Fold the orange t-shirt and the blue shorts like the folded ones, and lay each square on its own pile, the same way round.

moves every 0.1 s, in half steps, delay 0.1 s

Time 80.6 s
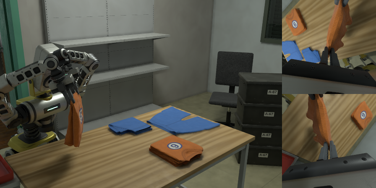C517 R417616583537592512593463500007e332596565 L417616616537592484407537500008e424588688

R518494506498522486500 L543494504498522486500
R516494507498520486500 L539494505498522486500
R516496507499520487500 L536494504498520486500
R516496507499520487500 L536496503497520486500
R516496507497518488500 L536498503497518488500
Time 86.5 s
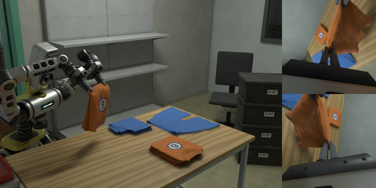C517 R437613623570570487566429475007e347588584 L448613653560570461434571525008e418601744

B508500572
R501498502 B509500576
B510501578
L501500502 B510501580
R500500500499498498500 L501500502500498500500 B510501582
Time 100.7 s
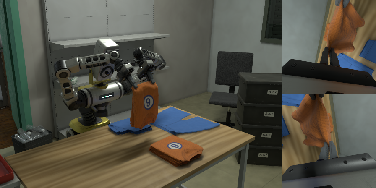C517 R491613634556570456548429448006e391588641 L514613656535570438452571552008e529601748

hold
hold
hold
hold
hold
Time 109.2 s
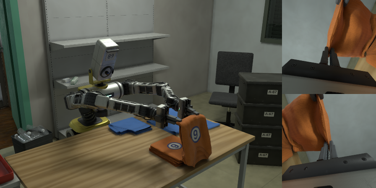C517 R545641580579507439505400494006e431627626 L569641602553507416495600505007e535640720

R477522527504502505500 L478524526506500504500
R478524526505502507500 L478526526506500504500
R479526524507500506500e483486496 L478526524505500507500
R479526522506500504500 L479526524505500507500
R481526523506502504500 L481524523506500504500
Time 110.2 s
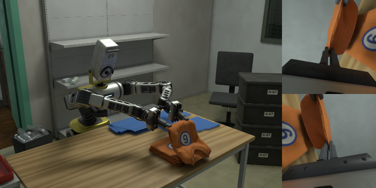C517 R534653592577520439513402485006e423623622 L559653614552520417487598515007e541642731

L497504503
hold
hold
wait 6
R496508506503500501500 L496506506503500501500
R490514513503500503500 L490514513503500503500
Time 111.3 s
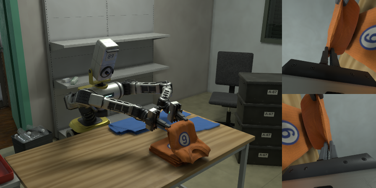C517 R534655593576521439514402484006e422623622 L558654614552521417486598516007e541642731

R485518515503500503500 L485518517504500505500e504496509
R483522518504500505500 L483522518504500505500e504498509
R482526520506502504500 L482526520506500504500e505502511
R481528523506502504500 L481530521507500506500e505506513
R479530524507502506500 L481530523507500506500e505506513
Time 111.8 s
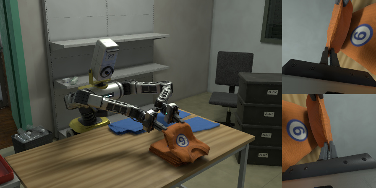C517 R529661598575526439517404480006e420623621 L553661620551527418482596520007e543643735

R479532524508502508500 L479532524507502506500e505506513
R478534524508502508500 L478536524508502508500e505506511
R478536524508500508500 L478536524509500507500e503502514
R479536524508500508500e496502500 L479534524509500507500
R479534522508502508500e500498500 L481534523509500507500
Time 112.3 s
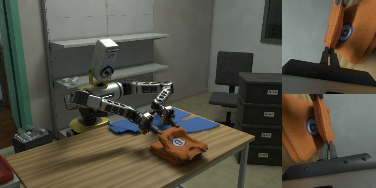C517 R523670605572535441524407473006e419624620 L548670626549536420477593527007e544644738

R481530523508502508500 L481530523508500508500
R482536520508502508500 L482536520508500508500
R483530518508502508500 L485530517507500506500
R485526515507502506500 L485526515507500506500
R488522514507502506500 L488524514507500506500
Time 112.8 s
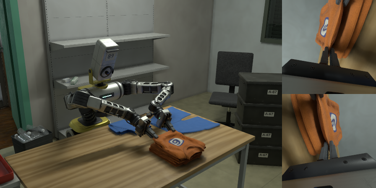C517 R518678610569544442529410467006e419624620 L543678631546543423471590533007e545645740

R489520511 L491520510506500504500
R495512509503500503500 L494512507503500501497
L497504503
hold
hold
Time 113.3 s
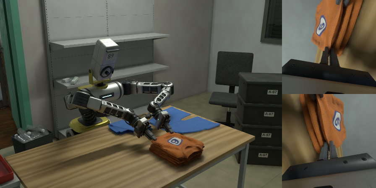C517 R517681612567547443531412464006e419625620 L542681633545546424470589535006e545646741

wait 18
R498498501500500500514 L498500501503500501514
R498498501501500502500 L498498501503500503500
R497500503503500503500 L497498503
R499498503503500503500 L497502503503500503500
R499496503 L497500503503500503500
R498496501503500501500 L499498503503500503500
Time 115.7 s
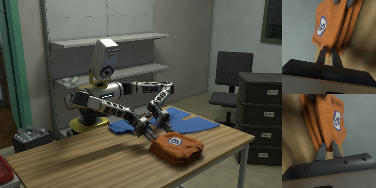C517 R517680612567549444532413463020e419624620 L541680633545548424468587537020e545645741

hold
R500498500 L501500502
hold
hold
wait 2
R494500507 L496500506
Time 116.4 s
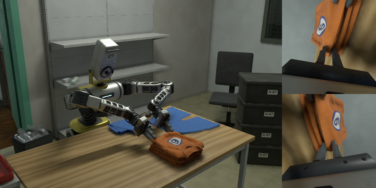C517 R516680612566550444532413462020e418623620 L541680633544549425468587538020e545644741

R488500514 L490500513
R485498517e494490502 L485498517
R483498518 L484498519
R482496518 L484494519
R480494519 L483494522
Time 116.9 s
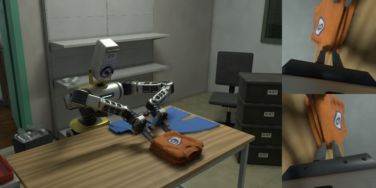C517 R512679617566549444532413462020e416622620 L538679638544549425467587538020e545644744

R477492523502502504500 L482492525503498501500
R472488522503504507500 L484486528507496501500
R470476521505508511500 L486476534512494504500
R465464521505510513500 L487464538515490505500
R462454518506510515500e482452520 L491454541517490504500
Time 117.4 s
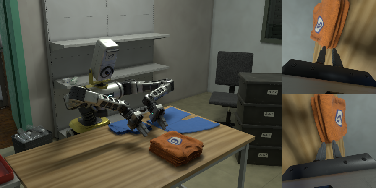C517 R505674623560556442537417458020e413615622 L533674647547556431463583542020e545639746

R462448513509512516500 L493448540519490503500
R466446512509510516500 L496446538518490506500
R469446509511506515500 L498446531516494507500
R472448505512502512500 L499448529515496509500e493462514
R474448504511502511500 L500448526513498510500
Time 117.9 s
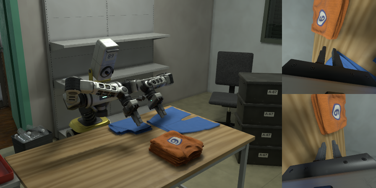C517 R495660625547568444544427448020e406606626 L532660656547568444456573552020e543629749

R477448503511502511500 L501448523512500508500
R480448504512500508500 L500450522512500508500
R481450501510500509500 L501450519510500509500
R483452501510500509500 L502452516510500509500
R487456499509500507500 L503456514509500507500
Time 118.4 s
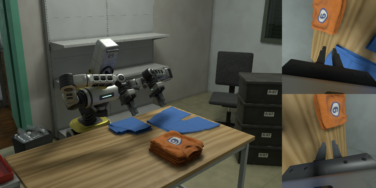C517 R490646626541577452550437441020e400602627 L532646662541577452450563559020e542622751

R488460498507500506500 L502458510507500506500
R490464498507500506500 L504464509507500506500
R493470499507500506500 L506470508507500506500
R495482498 L503482503
hold
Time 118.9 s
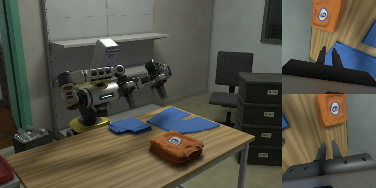C517 R487637626537582457553443437020e399601628 L533637664537582456447557563020e540618750

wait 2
B500500499
B499500494
B497500487
R500500500 B496500480
Re498494505 B495500473
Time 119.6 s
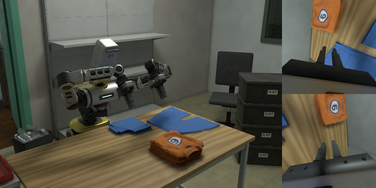C517 R484637625536582455551443436020e394601630 L531637662536582455449557564020e540618746

L499500498 B494500467
B493500461
B492501455
R497500499 B491501449
B490500444
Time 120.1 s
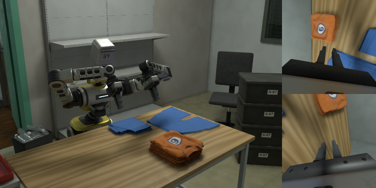C517 R466637620529582451541443429020e376600639 L517637650529582451459557571020e538618731

B489500439
L497500499 B488501435
B488501430
B487501427
B486501424
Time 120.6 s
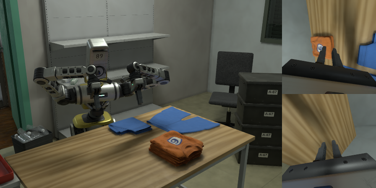C517 R433637618516582445523443421020e351600659 L491637634516582445477557579020e531618707

B485501421
B485501418
B485501417
B485501416
B485501416
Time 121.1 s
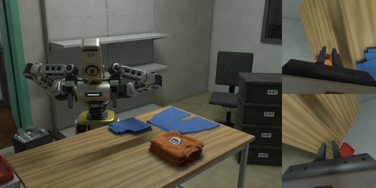C517 R394637627499582443498443418020e328600692 L454637625499582443502557582020e514618682

B485502416
B485502416
B485501417
B486501420
B486501422
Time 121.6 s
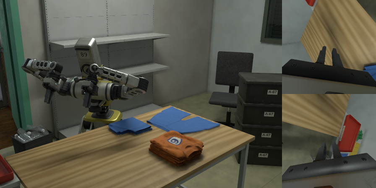C517 R358637648481582446472443423020e316600730 L415637628481582446528557577020e490618663

B487501425
B487501428
B488501431
B488501435
B489500441
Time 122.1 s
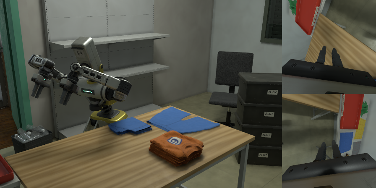C517 R334637675467582453452443433020e315600765 L383637640467582453548557567020e465618653

B490500446
B492500451
L501500497 B493501457
B493500463
L502500499 B494500469
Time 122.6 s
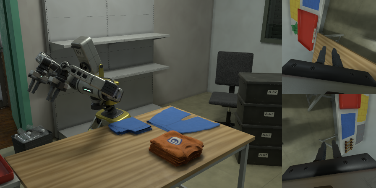C517 R322637696459582460441443443020e320600787 L363637652459582460559557556020e448618651

B496500475
R501500497 B497500482
L501500497 B498500489
B498500496
B492500500
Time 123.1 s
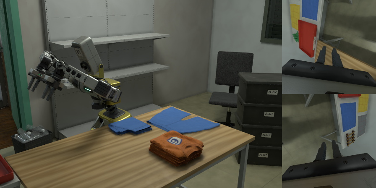C517 R319637705456582463437443448020e323600794 L357637659456582464563557552020e442618651

B479500501
R503498501 B464500500
B452500499
B444500499
B441500500
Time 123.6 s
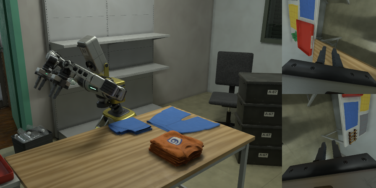C517 R331637716456582464437443448020e338600807 L369637670456582464563557552020e457618664

B443500500
B450500500
B460500500
L499502498 B473500500
B488500500
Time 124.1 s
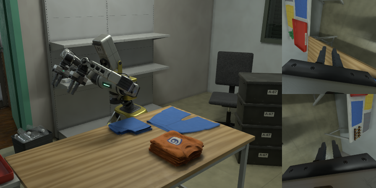C517 R352637734456582463437443448020e357600824 L390637688456582463563558552020e476618681

B498500502
B502500508
B501500515
B500500522
B499500529
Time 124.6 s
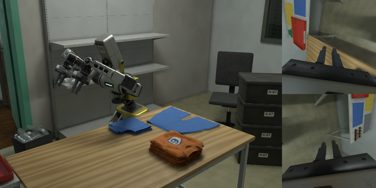C517 R355637732457582462438443446020e356600820 L394637687457582462562557554020e481619682

R502500499 B499500536
L502500499 B500500542
B500500547
R499500498 B500500552
B500500558
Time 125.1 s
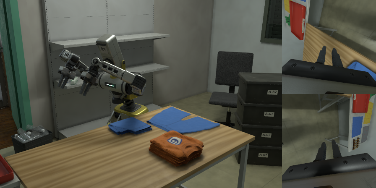C517 R366637717463582456447443437020e354600802 L412637678463582456553557563020e500619687

L502500499 B500500563
R502500499 Le503494503 B500500568
B500500572
B500500575
B500500577
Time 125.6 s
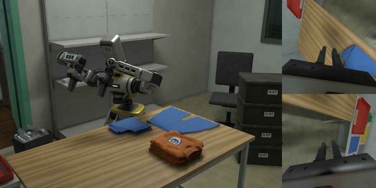C517 R390637696476582448465443426020e356600775 L444637670475582448535557574020e528618702

B500500580
B500500582
B500500583
L500500500500498500500 B500500584
B500500585
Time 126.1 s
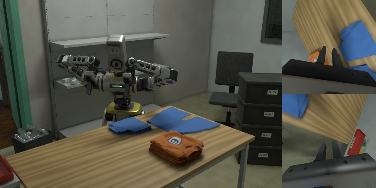C517 R424637680492582443489443419020e369600744 L484637672492582443511557581020e554618728

B500500584
B500500583
B500500581
B500500579
B500500577
